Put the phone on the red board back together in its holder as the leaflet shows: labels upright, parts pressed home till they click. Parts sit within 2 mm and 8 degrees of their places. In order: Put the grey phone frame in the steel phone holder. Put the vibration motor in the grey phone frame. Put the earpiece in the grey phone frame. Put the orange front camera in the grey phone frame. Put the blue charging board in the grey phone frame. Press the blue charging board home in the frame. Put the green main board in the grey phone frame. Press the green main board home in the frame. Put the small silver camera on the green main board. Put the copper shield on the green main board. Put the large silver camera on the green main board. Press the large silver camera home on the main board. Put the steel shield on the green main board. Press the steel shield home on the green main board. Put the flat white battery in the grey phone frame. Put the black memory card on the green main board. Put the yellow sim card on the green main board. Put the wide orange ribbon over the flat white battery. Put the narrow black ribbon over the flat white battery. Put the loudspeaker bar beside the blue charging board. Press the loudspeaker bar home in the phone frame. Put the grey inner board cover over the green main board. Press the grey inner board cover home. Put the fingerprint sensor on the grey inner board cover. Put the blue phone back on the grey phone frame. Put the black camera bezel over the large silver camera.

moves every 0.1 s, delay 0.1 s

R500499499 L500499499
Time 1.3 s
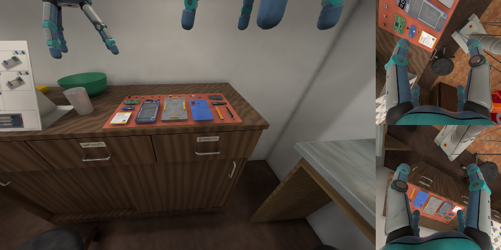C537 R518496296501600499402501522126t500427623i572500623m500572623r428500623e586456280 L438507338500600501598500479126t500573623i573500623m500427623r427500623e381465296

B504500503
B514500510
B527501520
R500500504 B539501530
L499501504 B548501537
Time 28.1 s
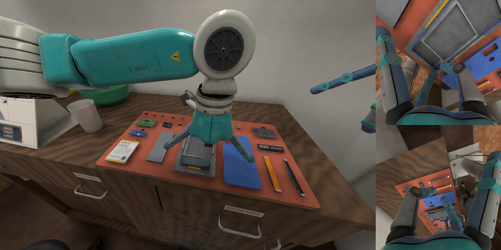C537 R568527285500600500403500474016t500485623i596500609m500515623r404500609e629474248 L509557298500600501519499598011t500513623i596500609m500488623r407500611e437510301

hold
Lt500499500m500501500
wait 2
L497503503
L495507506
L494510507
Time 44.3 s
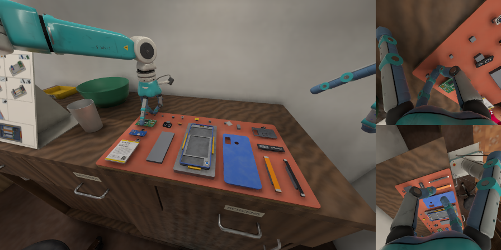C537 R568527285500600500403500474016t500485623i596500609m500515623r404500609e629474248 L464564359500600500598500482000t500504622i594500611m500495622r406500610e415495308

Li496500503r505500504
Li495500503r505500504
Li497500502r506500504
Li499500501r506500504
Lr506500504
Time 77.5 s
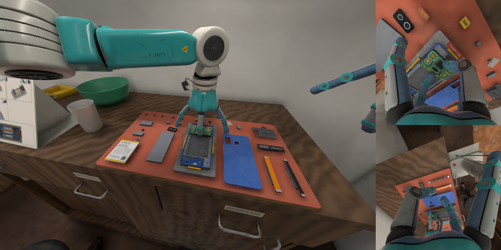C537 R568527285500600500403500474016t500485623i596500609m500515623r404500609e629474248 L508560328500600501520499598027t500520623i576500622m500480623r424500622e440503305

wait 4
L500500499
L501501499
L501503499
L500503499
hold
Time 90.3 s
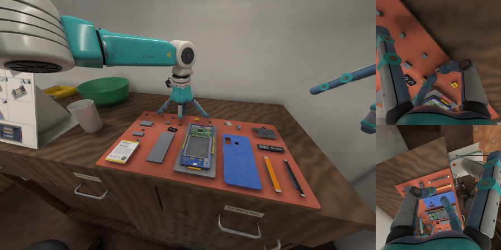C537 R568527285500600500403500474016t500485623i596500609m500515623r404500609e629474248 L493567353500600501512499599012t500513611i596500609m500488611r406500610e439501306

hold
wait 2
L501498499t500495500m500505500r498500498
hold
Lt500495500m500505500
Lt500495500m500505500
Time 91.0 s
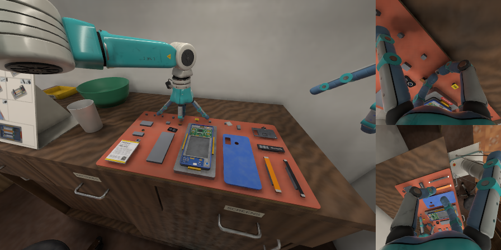C537 R568527285500600500403500474016t500485623i596500609m500515623r404500609e629474248 L493568353500600501512499599007t500510611i596500609m500489611r406500610e439501306

Lt500498498m500503497r498500498
Lt500497496i498500502m500506494r500500499
Li496500503r501500501
Lt500495497i495500504m500508495r502500502
Lt500494497i495500504m500509495r503500502
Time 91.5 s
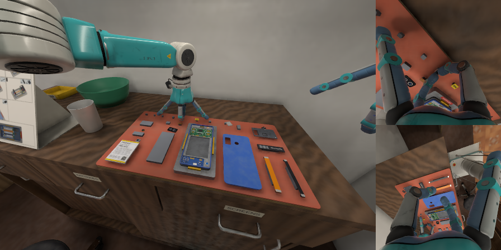C537 R568527285500600500403500474016t500485623i596500609m500515623r404500609e629474248 L493567353500600501512499599004t500509611i594500610m500491611r408500612e439501306

Li495500504r504500503
Lt500493495i495500504m500510493r504500503
L500498499i494500504r505500504
L500496499
L500492499r502500501
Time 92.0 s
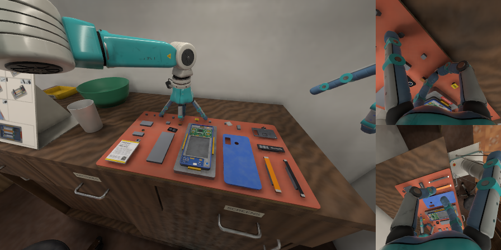C537 R568527285500600500403500474016t500485623i596500609m500515623r404500609e629474248 L493567353500600501512499599004t500508611i587500616m500491612r413500616e439501306

L500489498i496500502
L502486493i496500502r499500499
L505484485500501501500i496500502
L510485473500503500500i495500502
L514488460500504500500
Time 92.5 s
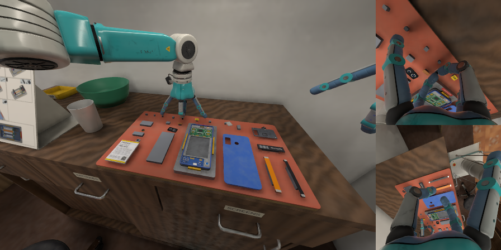C537 R568527285500600500403500474016t500485623i596500609m500515623r404500609e629474248 L494562350499600501513499599004t500508612i581500619m500491612r419500620e437500307

L515494455500504500500i496500502e493512496
L514500459499503500500
L511505470499502500500
L507508482
L503507492500501500500
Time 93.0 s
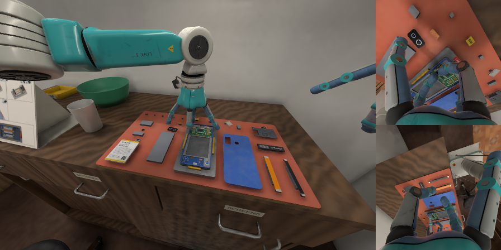C537 R568527285500600500403500474016t500485623i596500609m500515623r404500609e629474248 L501560331500600501519500598004t500508612i576500622m500491612r419500620e434504305

L501503497
hold
hold
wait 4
L500500500
L500501500
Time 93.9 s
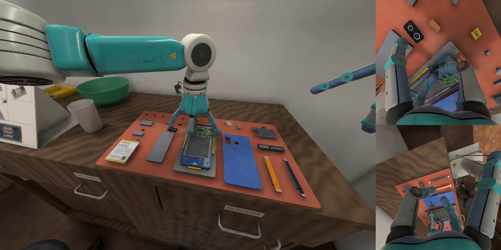C537 R568527285500600500403500474016t500485623i596500609m500515623r404500609e629474248 L502563329500600500520500598004t500508612i576500622m500491612r419500620e434505304

L500503499
L500504499
L499504499
L499505499
L499508499
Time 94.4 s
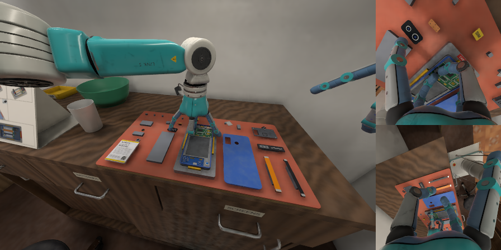C537 R568527285500600500403500474016t500485623i596500609m500515623r404500609e629474248 L502564329500600501520499598004t500508611i576500622m500491612r419500620e435506304

L499510499500500500500
hold
L499508499
hold
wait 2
L499503499t500497499m500506498r498500499
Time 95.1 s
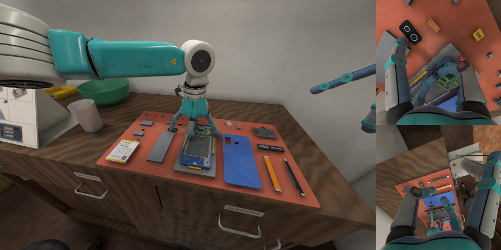C537 R568527285500600500403500474016t500485623i596500609m500515623r404500609e629474248 L503565329500600501520499598005t500508610i576500622m500490610r419500620e435507304

L499500499t500500501m500501500r499500500
L499499499t500502500m500499500
Lt500503500m500497500
Lr501500500
L500498499t500502500i501500499m500498500r499500500
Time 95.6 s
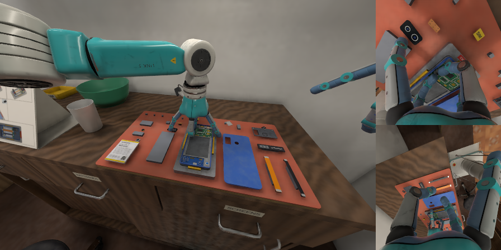C537 R568527285500600500403500474016t500485623i596500609m500515623r404500609e629474248 L502565329500600501520499598007t500509610i576500622m500489610r419500620e434506304

L500497499i504500498r498500499
L500495499t500501500
L500491499t500501500i509500495r493500495
L500487499t500501501i511500493m500500501r491500493
L499487500t500501501i511500493r493500495
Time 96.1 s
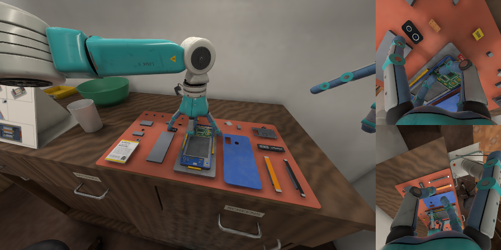C537 R568527285500600500403500474016t500485623i596500609m500515623r404500609e629474248 L502563329500600501520499598011t500512610i580500620m500487610r416500618e434506304

L499488500t500501501i509500494
L500492499i507500495r491500493
Li506500495
L500498499r497500497
Lr497500497
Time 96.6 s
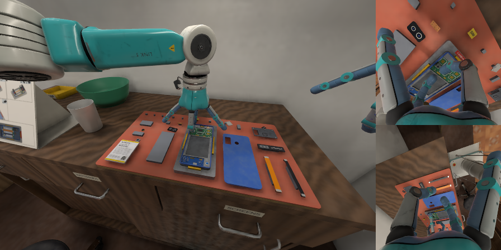C537 R568527285500600500403500474016t500485623i596500609m500515623r404500609e629474248 L502559329500600501520499598012t500513611i593500611m500487611r408500612e434504305

Lr497500497
Lr497500497
Lt500501500m500499500r497500497
Lt500508506m500493506r497500497
Lt500525514m500474514
Lt500542514m500455514
Lt500550505m500453506
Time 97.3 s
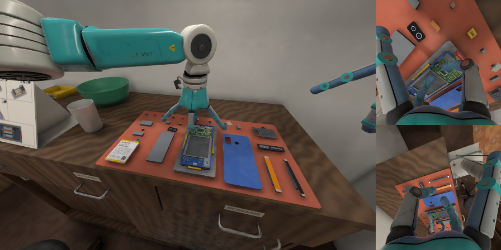C537 R568527285500600500403500474016t500485623i596500609m500515623r404500609e629474248 L502559329500600501520499598030t500522618i596500608m500479618r407500612e434504305

Lt500536498m500463498
hold
hold
hold
hold
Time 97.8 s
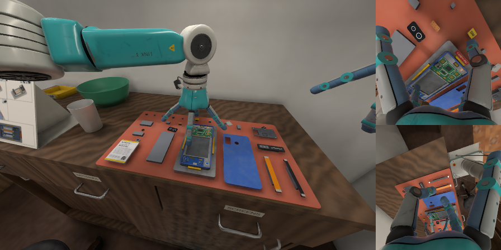C537 R568527285500600500403500474016t500485623i596500609m500515623r404500609e629474248 L502559329500600501520499598126t500572623i596500608m500429623r407500612e434504305

hold
L500497500500501500500t500495500m500504500
L499495500500502500500t500487500m500512500
L498495501500504500500t500488500m500512500
L498496501500506500500t500490500m500511500
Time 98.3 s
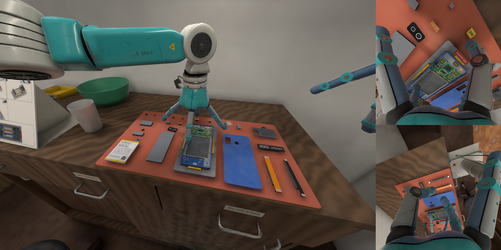C537 R568527285500600500403500474016t500485623i596500609m500515623r404500609e629474248 L502558329500600501521499598120t500567623i596500608m500433624r407500612e434503305

L498497502500508500500t500493500m500511500
L497497502500510500500t500495500m500511500
L497497503500511500500t500496500m500511500
L497497503500512500500t500495500m500511500
L496497504500513500500t500493500m500511500
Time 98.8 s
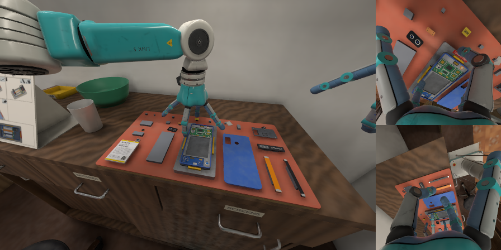C537 R568527285500600500403500474016t500485623i596500609m500515623r404500609e629474248 L501557330500600500536500593090t500554623i596500608m500450623r407500612e433502306

L496498504500514500500t500492500m500512500
L496498504500515500500t500492500m500512500
L496498504500515500500t500492500m500512500
L496498504500514499500t500490500m500513500
L496498504500514499500t500488500m500513500
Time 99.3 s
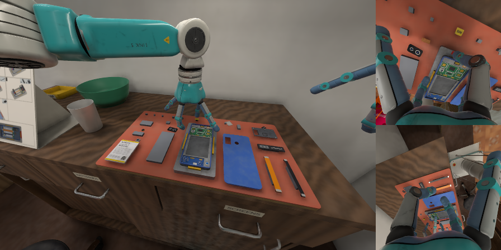C537 R568527285500600500403500474016t500485623i596500609m500515623r404500609e629474248 L499557333500600500560500580062t500543623i596500608m500467624r407500612e432499307

L495498504500514500500t500488500m500513500
L496499504500515500500t500487500m500507500
L496499503500515500500t500487500m500506499
L496498503500514500500t500490500m500502499
L496498504501514500500t500497498i499500501m500508497r497500497
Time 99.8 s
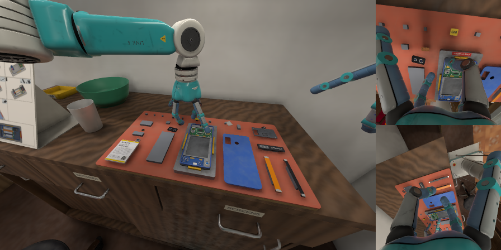C537 R568527285500600500403500474016t500485623i596500609m500515623r404500609e629474248 L497557335500600500579500561029t500524624i596500608m500482624r407500612e430498308

L496498504501514500500t500497500i501500500m500501500r496500497
L496499504500514500500t500496499i500500501m500504499
L496499504500515500500t500492497i496500503m500508496r499500499
L496499504500515500500t500498500i499500500m500498500r497500497
L496499504500514500500i502500498r497500497
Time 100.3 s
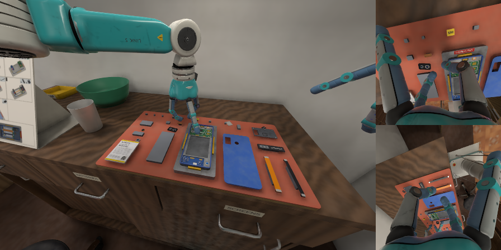C537 R568527285500600500403500474016t500485623i596500609m500515623r404500609e629474248 L495557338500600500593500538014t500516622i595500609m500488621r406500611e429496309

L496499504500514500500i503500497m500494503r497500497
L496498504500515500500i503500497r498500498
L496499504500514500500i503500497
L496499504500514500500r498500498
L496499504500514500500i503500497r498500498
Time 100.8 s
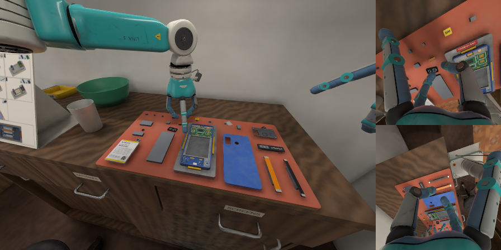C537 R568527285500600500403500474016t500485623i596500609m500515623r404500609e629474248 L493557341500600500599500513019t500516623i592500612m500484623r408500612e428494309

L496499503500513500500r496500496
L497500502500511500500
L497500502500509500500
L498500502500508500500
L498500502501507500500
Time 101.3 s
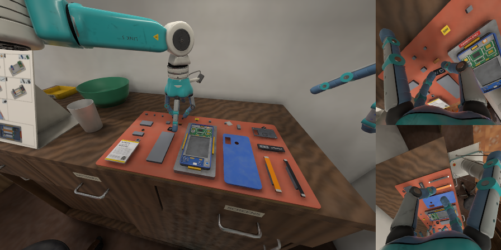C537 R568527285500600500403500474016t500485623i596500609m500515623r404500609e629474248 L491557343500600500599500489019t500516623i592500612m500483623r408500612e428493309

L499501500501505500500
L499501500500503500500
hold
hold
hold
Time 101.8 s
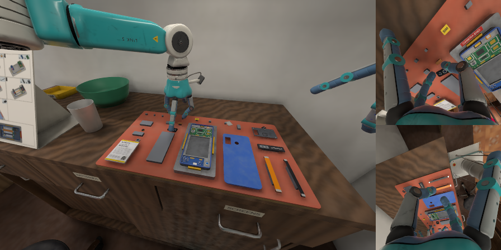C537 R568527285500600500403500474016t500485623i596500609m500515623r404500609e629474248 L490558344500600500598501481019t500516623i592500612m500483623r408500612e428493309

hold
L500499499
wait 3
L500507498
L500515498
L500515499
L499510500
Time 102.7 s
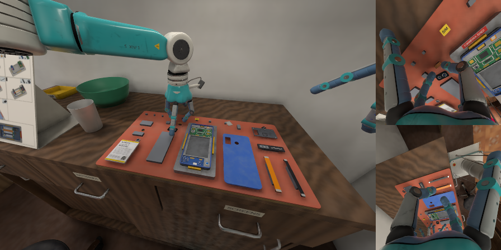C537 R568527285500600500403500474016t500485623i596500609m500515623r404500609e629474248 L490563344499600500598501481019t500516623i592500612m500483623r408500612e428495309

L500505499
hold
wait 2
L499498499t500495500i505500496m500506500
hold
L500498500t500495500m500506499
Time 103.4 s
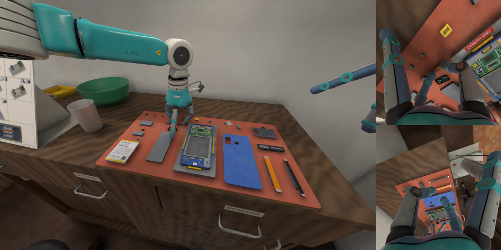C537 R568527285500600500403500474016t500485623i596500609m500515623r404500609e629474248 L490565344500600500598501481017t500515623i592500612m500484624r408500612e429497308

Lt500499500m500503499
Lt500496497i500500499m500508495r497500497
Lt500495497i498500502m500509495r499500499
Lt500495497i497500503m500509495
Lt500495498i497500502m500508497r501500500
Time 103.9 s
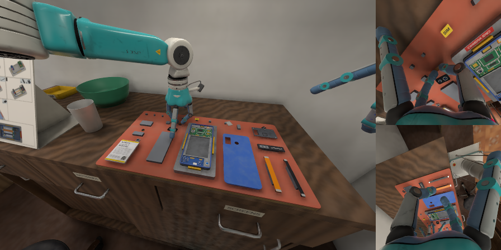C537 R568527285500600500403500474016t500485623i596500609m500515623r404500609e629474248 L490565344500600500598501481006t500510622i594500611m500491621r408500613e429497308

Li497500502m500509496r501500501
Lt500493497i496500503m500511495r501500501
Lt500493496i494500504m500512493r501500500
L499498499t500492495m500513492r501500501
L499496499t500491495i494500504m500514491r502500501
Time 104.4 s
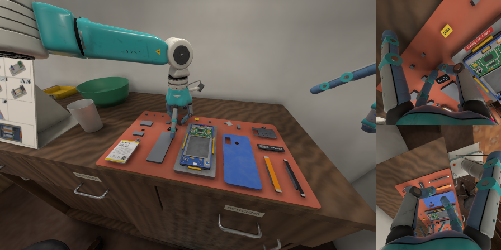C537 R568527285500600500403500474016t500485623i596500609m500515623r404500609e629474248 L491565344500600501598501481005t500510622i588500615m500491622r412500615e429496308

L500493499i494500503r505500503
L501489498i494500503r504500503e498500500
L504486495i495500503r505500503
L508485490i495500503
L517484482i496500502r501500500
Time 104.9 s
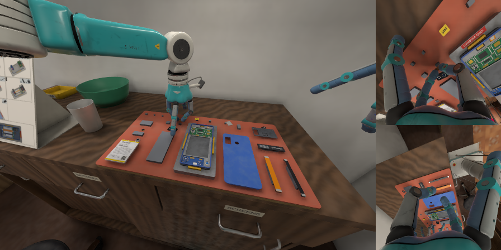C537 R568526285500600500403500474016t500485623i596500609m500515623r404500609e629474248 L491561343500600500598500481005t500510622i580500620m500492622r416500618e428496309

L526487472i498500501r501500500
L529493468i499500500r502500501
L526500470i499500500r504500502
L520505478
L512508487
